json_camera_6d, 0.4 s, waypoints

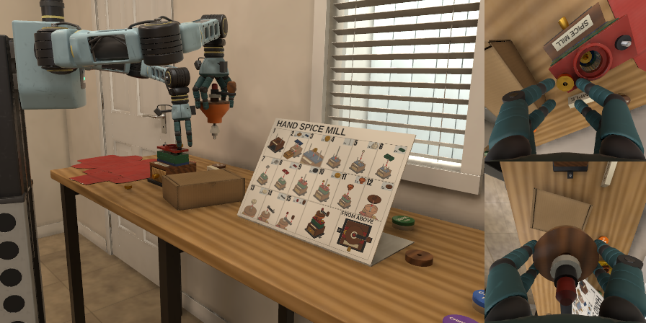R -83 -172 1282, -1 98 21, 74 -14 66, 76, tips 19 -45 131, 19 47 131, -19 47 131, -19 -45 131. L -200 -67 1491, 8 97 22, -12 -21 97, 29, tips 19 23 131, 19 -22 131, -19 -23 131, -19 23 131. Base. Camera 406, 1 -98 -21
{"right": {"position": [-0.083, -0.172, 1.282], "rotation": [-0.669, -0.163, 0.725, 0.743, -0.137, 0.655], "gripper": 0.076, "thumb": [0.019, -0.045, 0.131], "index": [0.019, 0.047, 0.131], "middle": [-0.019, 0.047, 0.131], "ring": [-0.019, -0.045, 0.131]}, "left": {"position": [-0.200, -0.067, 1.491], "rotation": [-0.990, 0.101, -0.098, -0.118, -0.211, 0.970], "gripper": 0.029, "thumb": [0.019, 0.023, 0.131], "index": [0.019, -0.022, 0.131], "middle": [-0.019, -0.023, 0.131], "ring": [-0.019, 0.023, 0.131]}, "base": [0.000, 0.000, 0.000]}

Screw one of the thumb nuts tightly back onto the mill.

{"right": {"position": [-0.083, -0.174, 1.281], "rotation": [-0.669, -0.161, 0.725, 0.743, -0.137, 0.655], "gripper": 0.061, "thumb": [0.018, -0.017, 0.128], "index": [0.026, 0.004, 0.122], "middle": [-0.012, 0.005, 0.122], "ring": [-0.015, -0.005, 0.122]}, "left": {"position": [-0.200, -0.068, 1.494], "rotation": [-0.944, 0.146, -0.296, -0.321, -0.204, 0.925], "gripper": 0.029, "thumb": [0.019, 0.023, 0.131], "index": [0.019, -0.022, 0.131], "middle": [-0.019, -0.023, 0.131], "ring": [-0.019, 0.022, 0.131]}, "base": [0.000, 0.000, 0.000]}
